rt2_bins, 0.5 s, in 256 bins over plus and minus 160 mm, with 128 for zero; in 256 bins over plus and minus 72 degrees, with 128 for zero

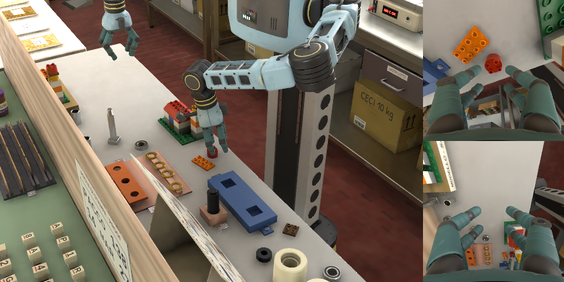R 406 -316 197, 0 0 -100, -96 29 0, 40, tips 19 -28 131, 19 28 131, -19 27 131, -19 -27 131. L 391 88 40, -16 15 -98, -69 -73 0, 38, tips 19 27 131, 19 -28 131, -19 -27 131, -19 27 131. Base. Camera 1256 957 899, -57 -59 -57, -71 70 -2

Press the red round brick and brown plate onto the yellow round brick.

0 128 128 128 128 128 128 164 128 128 128 128 128 128 128 128 128 128 128 128 128 128 120 128 128 128 227 128 120 126 128 137 126 128 136 126 128 120 126 128 128 128
